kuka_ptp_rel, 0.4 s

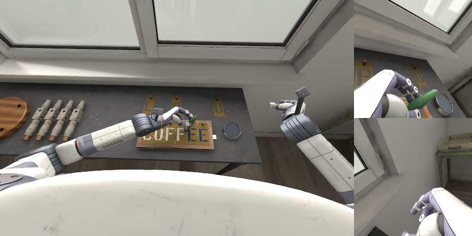R joints -14 55 -4 128 -3 -70 133, 498 -401 956, 74 20 -64, 26 -96 0, 21, tips 15 22 124, 15 72 125, 6 43 74, -10 40 66, -22 39 60. L joints 22 40 -62 112 32 -21 85, 425 -35 879, -15 -89 -43, -99 11 10, 15, tips 15 -31 125, 24 -60 126, 6 -62 125, -10 -43 56, -22 -42 51. Torso joints 745. Base. Head 4 60. Camera 116 4 1439, 50 4 -87, 7 -100 0

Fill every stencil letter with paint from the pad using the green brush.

R: PTP_REL {A1 0.08, A2 0.00, A3 -0.03, A4 -0.19, A5 0.09, A6 0.14, A7 -0.02}
R: GRIP(20.7)
L: PTP_REL {A1 1.70, A2 1.51, A3 -1.97, A4 -2.10, A5 2.86, A6 3.14, A7 -1.52}
L: GRIP(0.4)
